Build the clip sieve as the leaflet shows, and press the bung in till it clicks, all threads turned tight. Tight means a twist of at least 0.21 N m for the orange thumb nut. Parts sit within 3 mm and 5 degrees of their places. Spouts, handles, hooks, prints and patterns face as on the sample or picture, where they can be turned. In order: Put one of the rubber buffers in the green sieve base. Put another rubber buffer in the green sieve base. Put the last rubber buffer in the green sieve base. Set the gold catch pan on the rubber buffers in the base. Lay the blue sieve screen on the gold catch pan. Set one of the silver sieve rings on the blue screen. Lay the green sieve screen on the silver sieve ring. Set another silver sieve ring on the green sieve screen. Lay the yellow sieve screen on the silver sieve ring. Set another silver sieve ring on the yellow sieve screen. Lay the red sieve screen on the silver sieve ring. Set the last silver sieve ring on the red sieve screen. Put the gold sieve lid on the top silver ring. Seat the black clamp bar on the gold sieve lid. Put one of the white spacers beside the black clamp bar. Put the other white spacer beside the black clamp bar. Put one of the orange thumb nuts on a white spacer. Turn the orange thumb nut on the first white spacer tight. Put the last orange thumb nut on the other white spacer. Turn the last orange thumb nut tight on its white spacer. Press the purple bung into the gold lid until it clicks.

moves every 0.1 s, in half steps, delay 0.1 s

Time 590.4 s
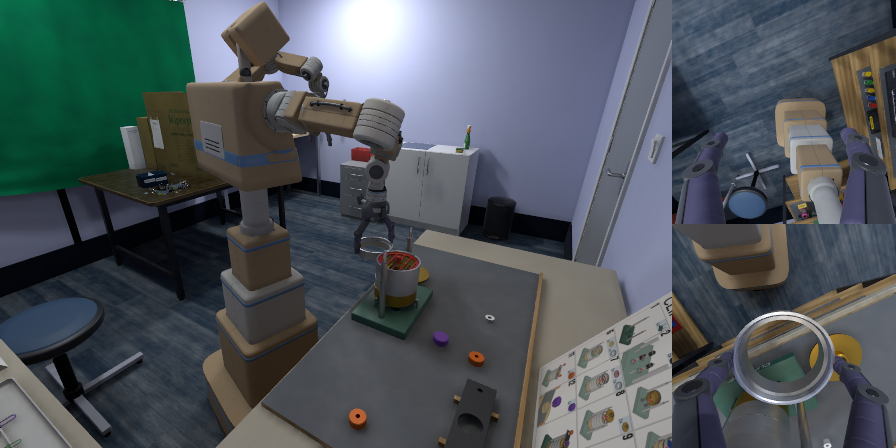C522 R527611484501600500587499550107t500437647i500561647e520518437 L480558636500600500563500422126t500575646i500426647e426475643

R492430426500506502500
R506438418500506500500e416430466
R517446413498504500500e425434476
R527454408
R535468414500498500500
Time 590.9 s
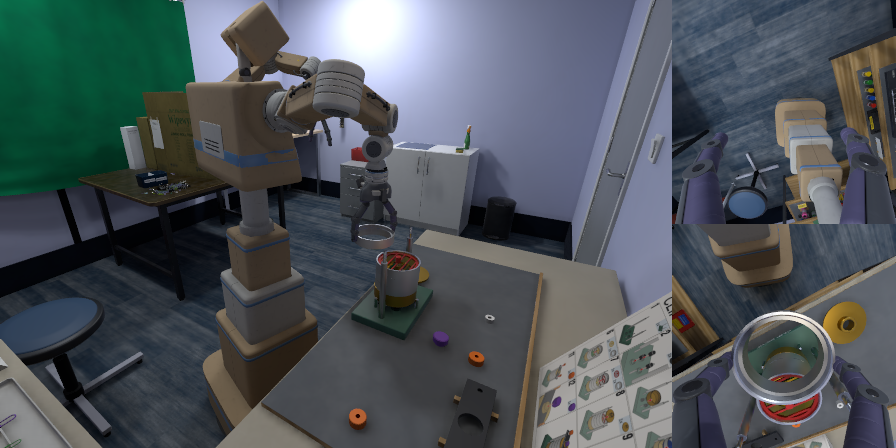C522 R527592461500600500589500546107t500437647i500561647e495498425 L480558636500600500563500422126t500575646i500426647e426475643

R544488426500494500500
R543506446498492500500
R538518468498492500500
R523520487498494498500
R508518496
